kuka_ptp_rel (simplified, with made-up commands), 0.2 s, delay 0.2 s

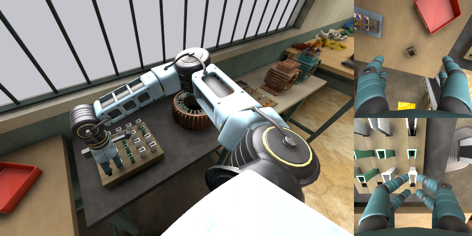R joints 95 34 -106 106 -90 76 87, 439 -97 97, 0 0 -100, -96 28 0, 12, tips 19 -14 132, 19 14 132, -19 14 131, -19 -13 131. L joints 119 52 -107 86 -73 97 -57, 511 295 287, 0 0 -100, 0 -100 0, 112, tips 19 66 131, 19 -66 131, -19 -66 131, -19 66 131. Torso joints 649. Base. Head -49 46. Camera 107 -60 590, 45 -52 -72, -75 -66 0

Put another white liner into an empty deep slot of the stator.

R: GRIP(11.9)
R: SET_middle({middle_x 0.0, middle_y -2.9, middle_z 0.0})
R: SET_ring({ring_x 0.0, ring_y 2.9, ring_z 0.0})
